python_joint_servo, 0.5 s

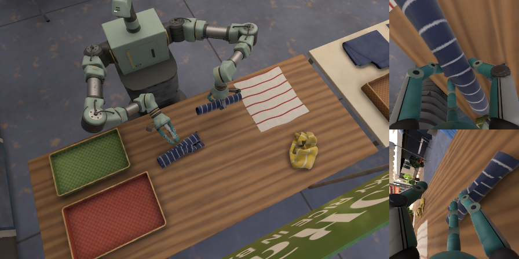R joints 99 19 -122 131 46 -105 -29, 535 -23 105, 88 22 -42, -41 -10 -91, 49, tips 0 -64 147, 12 12 155, -15 8 155. L joints 105 55 -95 115 -118 111 24, 445 275 136, 3 0 -100, 100 0 3, 45, tips 0 39 148, 19 -18 145, -19 -18 144. Torso joints 256. Base. Camera 927 -88 1203, -34 16 -93, 41 91 1
right.servo_j([1.720, 0.333, -2.123, 2.291, 0.794, -1.831, -0.503])
right.gripper.move(0.049)
right.move_thumb(0.000, -0.064, 0.147)
right.move_index(0.012, 0.012, 0.155)
right.move_middle(-0.015, 0.008, 0.155)
left.servo_j([1.828, 0.960, -1.666, 2.010, -2.056, 1.944, 0.414])
left.gripper.move(0.045)
left.move_thumb(0.000, 0.039, 0.148)
left.move_index(0.019, -0.018, 0.145)
left.move_middle(-0.019, -0.018, 0.144)
torso.move(0.256)
base.move(0.000, 0.000, 0.000)

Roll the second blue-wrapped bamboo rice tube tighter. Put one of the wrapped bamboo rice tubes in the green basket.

right.servo_j([1.674, 0.303, -2.129, 2.237, 0.778, -1.842, -0.491])
right.gripper.move(0.050)
left.servo_j([1.830, 0.960, -1.666, 2.011, -2.056, 1.946, 0.414])
left.gripper.move(0.030)
left.move_thumb(0.000, 0.019, 0.142)
left.move_index(0.011, -0.007, 0.140)
left.move_middle(-0.011, -0.006, 0.140)
